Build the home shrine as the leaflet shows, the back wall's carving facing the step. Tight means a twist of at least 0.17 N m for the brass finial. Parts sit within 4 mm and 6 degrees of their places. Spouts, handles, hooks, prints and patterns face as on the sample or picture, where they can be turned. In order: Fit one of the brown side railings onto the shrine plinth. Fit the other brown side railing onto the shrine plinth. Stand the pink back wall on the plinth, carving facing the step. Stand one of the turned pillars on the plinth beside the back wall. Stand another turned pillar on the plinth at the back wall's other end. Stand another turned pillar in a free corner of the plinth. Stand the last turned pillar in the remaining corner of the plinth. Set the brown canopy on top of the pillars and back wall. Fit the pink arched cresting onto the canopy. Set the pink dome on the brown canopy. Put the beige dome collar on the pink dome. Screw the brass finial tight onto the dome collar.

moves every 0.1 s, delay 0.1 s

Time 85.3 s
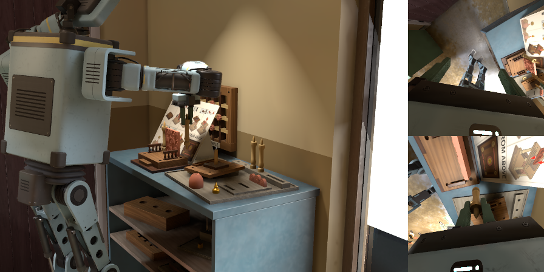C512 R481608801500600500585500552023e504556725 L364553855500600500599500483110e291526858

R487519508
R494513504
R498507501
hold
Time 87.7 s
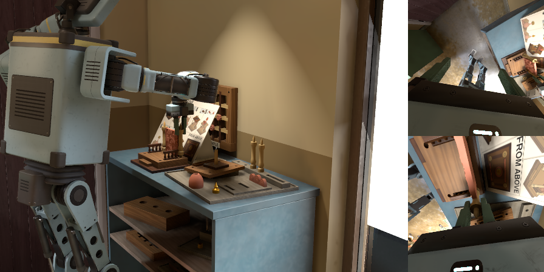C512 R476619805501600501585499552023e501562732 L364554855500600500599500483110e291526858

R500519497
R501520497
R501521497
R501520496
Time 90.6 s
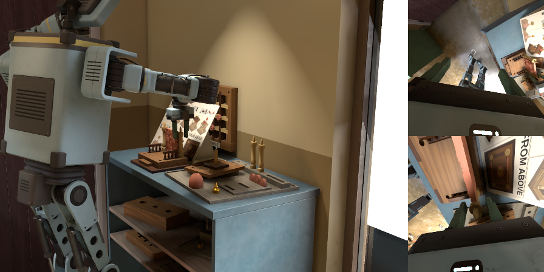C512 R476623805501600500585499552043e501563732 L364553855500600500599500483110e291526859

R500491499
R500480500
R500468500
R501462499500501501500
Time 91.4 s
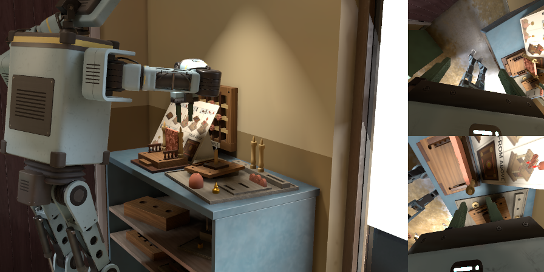C512 R482603802501600501589499546043e503555729 L364553855500600500599500483110e291526859

R549501480499515501500e505496472
R551500479500515500500e504495473
R551499480500515499500e503496476
R552501479500516500500e502498480
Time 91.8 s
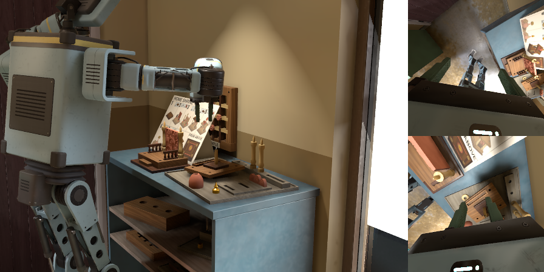C512 R504603793500600501597500526043e505553717 L364553855500600500599500483110e291526858

R552500479500516500500
R552500479500516500500
R552501479500516500500
R551499480500515499500
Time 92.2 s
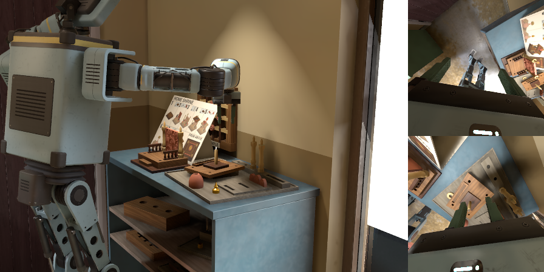C512 R526603783499600500600501502043e506553709 L364553855500600500599500483110e291526858

R549499480500515499500
R545502482500513499500
R535511487500510499500
R524520491500507499500
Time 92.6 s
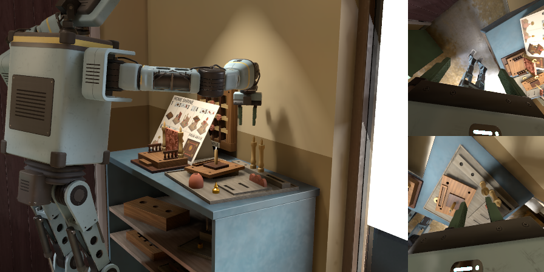C512 R546604775499600501598501481043e506553708 L364553855500600500599500483110e291526858

R512521495e501504503
R503516499500501500500
R500508500
hold
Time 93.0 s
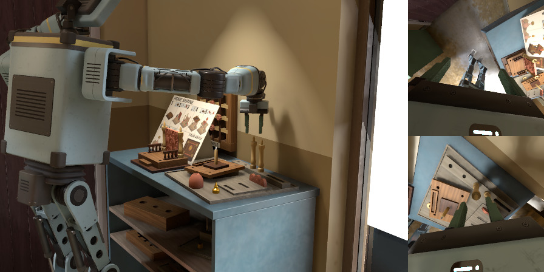C512 R551611773499600501597501476043e506555710 L364553855500600500599500483110e291526859

hold
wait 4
R500499501
hold
hold
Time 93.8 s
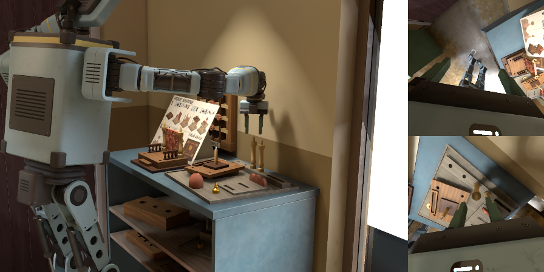C512 R551611773500600501597501476043e506555710 L364553855500600500599500483110e291526859

hold
R500509501499500499500
R501518501
R501525501499500500500
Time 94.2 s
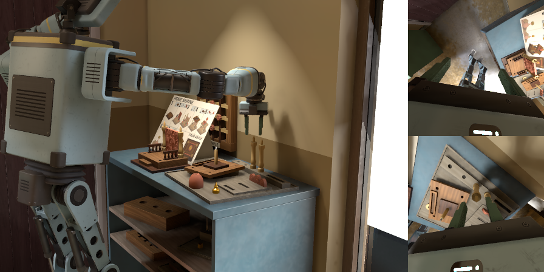C512 R551614774500600500597500476043e506555710 L364553855500600500599500483110e291526859

R501527500
R500524500
R500517500
R500508500
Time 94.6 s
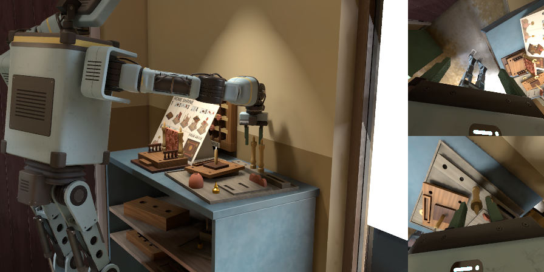C512 R551624774500600499597500476043e505560712 L364553855500600500599500483110e291526859

R500503500
hold
R500500500500500500460
R500500500500500500460
R500500500500500500463
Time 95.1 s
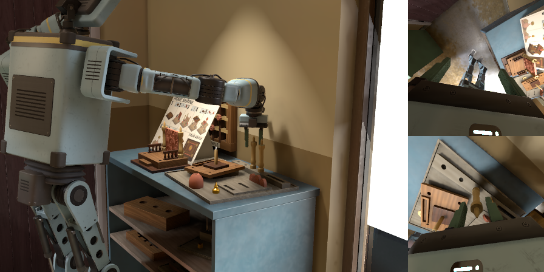C512 R551626774500600499597500476038e505561713 L364553855500600500599500483110e291526859

hold
hold
hold
R500490500
R499479500
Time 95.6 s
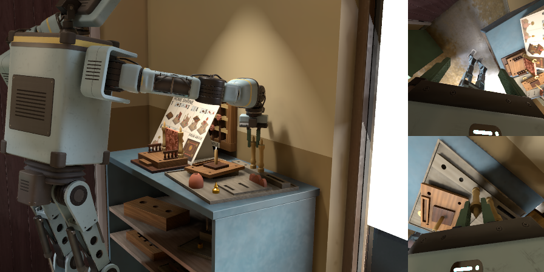C512 R551626774500600499597500476023e505561713 L364553855500600500599500483110e291526859

R493472500
R484471501500501500500
R472476502500502500500e502488484
R460483504500502501500
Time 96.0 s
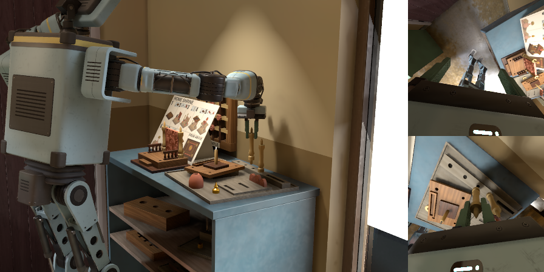C512 R548615774501600500597499475023e506557709 L364553855500600500599500483110e291526859

R452486505500503501500
R448485505500503501500
R447485507500503501500
R447485509500503501500
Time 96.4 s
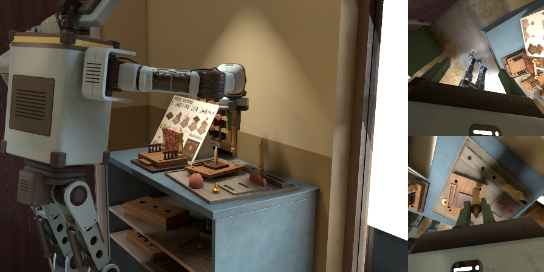C512 R528607776501600500596499472023e506554702 L364553855500600500599500483110e291526859

R447485511500503501500
R447485513500503501500e501494511
R448484515500503501500
R449484515499503501500
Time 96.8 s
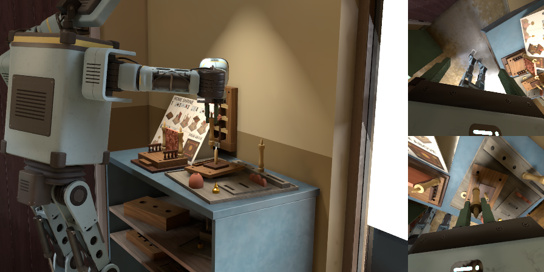C512 R506601781501600500594499467023e506553704 L364553855500600500599500483110e291526859

R449485517500503501500
R450485519500503500500
R451486521500503500500
R451489522500503500500e493493540
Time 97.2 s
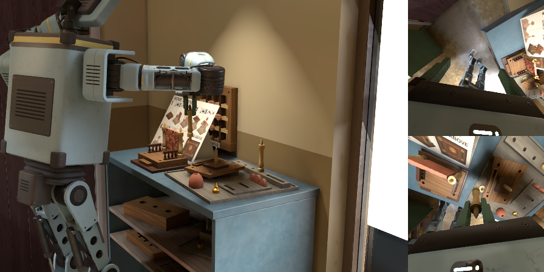C512 R484594788501600500593499463023e506551715 L364553855500600500599500483110e291526859

R452498525500503501500
R454507527500504501500
R456516528500504500500
R458518530501503500500
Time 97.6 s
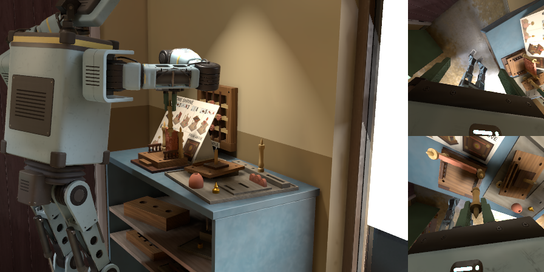C512 R463593799500600499591500458023e502550734 L364553855500600500599500483110e291526858

R459518531501502500500
R460518531500503500500e476506541
R463518530500503500500
R469517527501502500500
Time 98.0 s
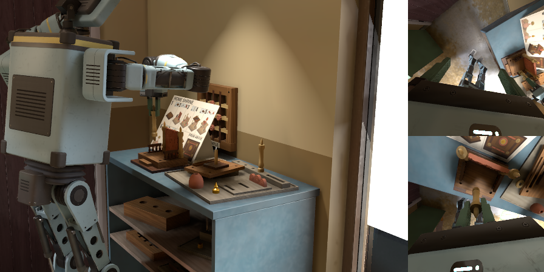C512 R445601813500600499589499454023e492554753 L364553855500600500599500483110e291526859

R478523520501501500500
R488528513
R497525507
R501516503
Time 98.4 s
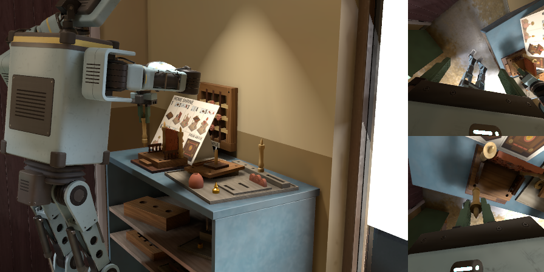C512 R435609821501600499588499452023e484559763 L364553855500600500599500483110e291526859

R502508500
hold
hold
hold
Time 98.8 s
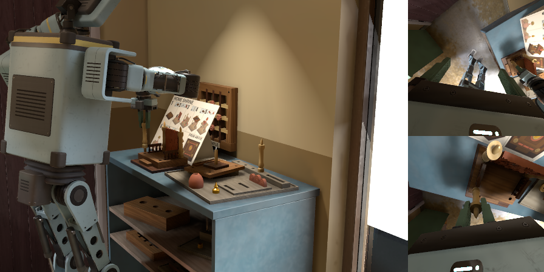C512 R435615823500600500588500452023e484562763 L364553855500600500599500483110e291526859

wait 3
R500501500
R499503500
R499505500
R499506500
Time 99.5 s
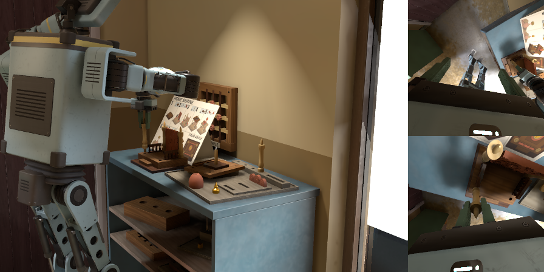C512 R435616823500600500588499452023e484562763 L364553855500600500599500483110e291526859

R500506500
R500505500
R500505500
R500508499
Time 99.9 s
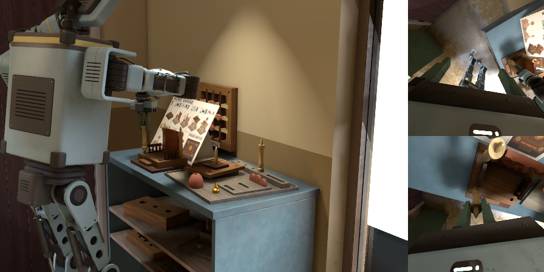C512 R435618823500600500588500452023e483563763 L364553855500600500599500483110e291526859

R501510499
R501511499500500501500
R501513499
R501515499
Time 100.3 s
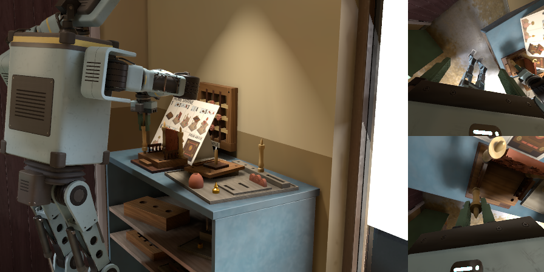C512 R435618823500600500588500452023e483564762 L364553855500600500599500483110e291526859

R501516498
R501518498
R501519498
R501519498
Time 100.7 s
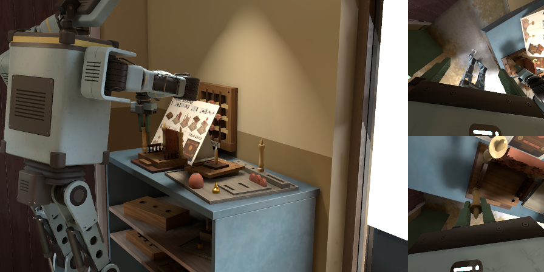C512 R435620823500600501588501452023e484565762 L364554855500600500599500483110e291526859

R501520497
R501521497
R501521497e500506498
R501521497
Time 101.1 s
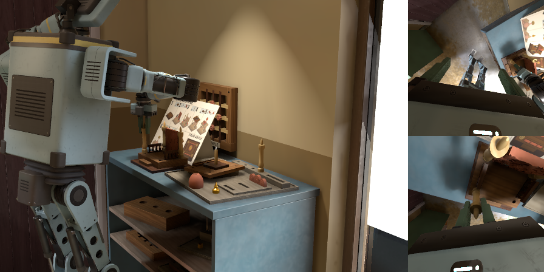C512 R435621822500600501588501452023e484566762 L364554855500600500599500483110e291526859

R501520497
hold
R501501501500500500500
R501501500499500500500
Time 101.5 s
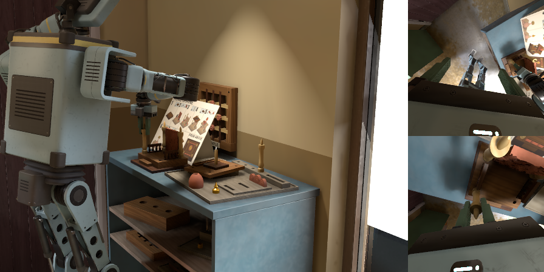C512 R435622822500600501588501452023e484565762 L364553855500600500599500483110e291526859

hold
hold
L500501500
hold
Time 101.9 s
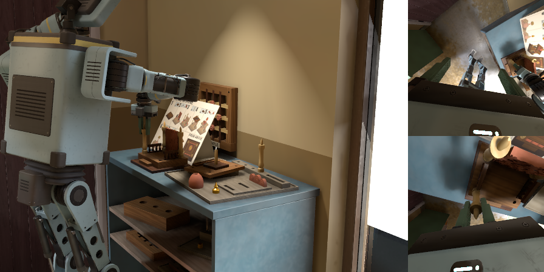C512 R435623823499600501588501452023e484566762 L364553855500600500599500483110e291526859

R500501499
R500503498
R500506497499500499500
R500510496
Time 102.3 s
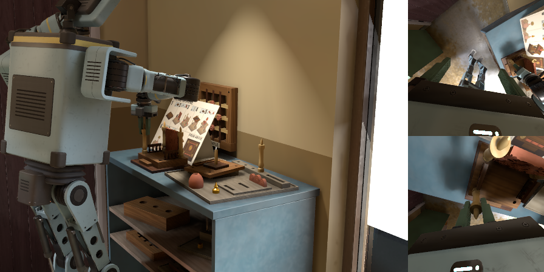C512 R435623823499600501588501452023e484565762 L364553856500600500599500483110e291526859

R501513496
R501517495498500499500
R501520494
R501521494
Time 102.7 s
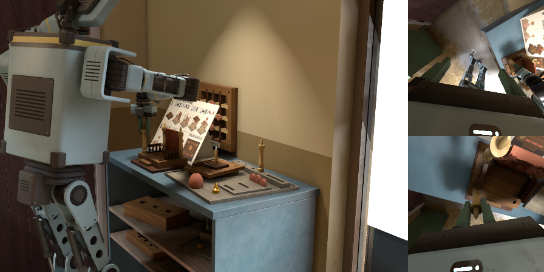C512 R435623822500600501588501452023e484565761 L364554855500600500599500483110e291526858

hold
hold
hold
R500511496
R500503498
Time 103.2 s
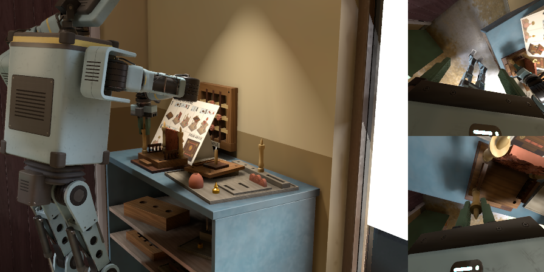C512 R435623822500600502588500452023e484566761 L364554855500600500599500483110e292526859

R500501498
R500500498498500499520
hold
hold
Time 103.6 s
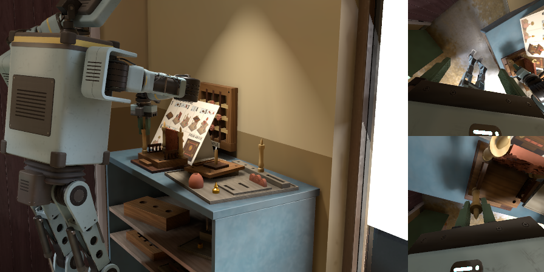C512 R435622822501600500588499452032e484566762 L364553856500600500599500483110e292526859

R500501500500500500500
hold
R500501500
hold
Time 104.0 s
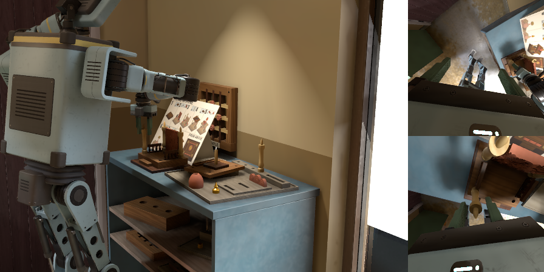C512 R435622822501600499588499452043e483565762 L364553855500600500599500483110e291526859

hold
R499491500
R499481500
R500469500
R503463499e504478501
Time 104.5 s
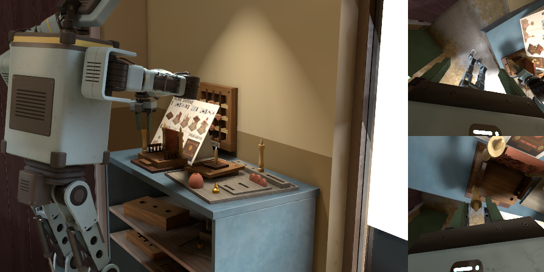C512 R435618822501600500588499452043e483563762 L364553856500600500599500483110e291526859

R510466496
R519476491500501500500
R531488484499502501500
R540496480499503501500
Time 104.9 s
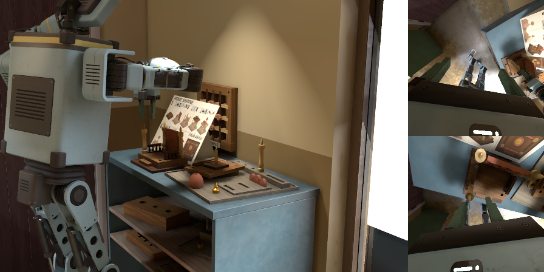C512 R441603819501600500587499451043e487556760 L364553856500600500599500483110e291526859

R546500477500503500500
R548501476500503500500
R548500476500503500500
R547500477500503500500e517496460
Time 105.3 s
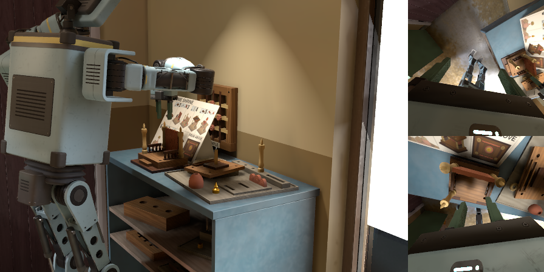C512 R461603809500600500585499447043e497556744 L364553855500600500599500483110e291526859

R548500477500503500500e514495461
R548500476500503500500e512497462
R548501476499503500500e509498463
R548501477499503500500e507498466
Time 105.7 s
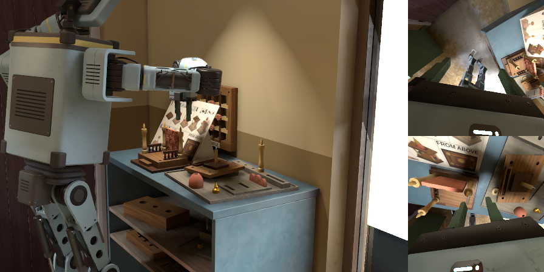C512 R482603798500600500582500443043e504554726 L364554856500600500599500483110e291526859

R548499477500503500500e505497467
R548501476500503500500e503498469
R549499476500503500500
R548500477500503500500
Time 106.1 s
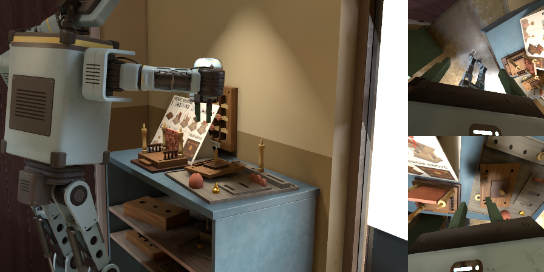C512 R500603789500600500580500440043e506553712 L364553856500600500599500483110e291526859

R548502477500503500500
R549500477500503499500
R549499476500503499500
R549499476500503500500
